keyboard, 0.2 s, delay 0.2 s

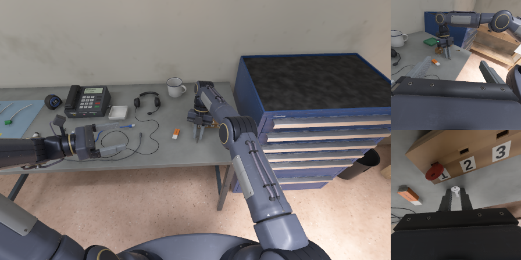R 13 693 552, -11 91 -41, 96 0 -27, 19. L -255 491 392, 88 20 42, 45 -14 -88, 110. Camera 709, 0 76 65, 100 0 0

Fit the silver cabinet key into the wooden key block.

R> d4 r25 w1 i7 j3 x18 L> s1
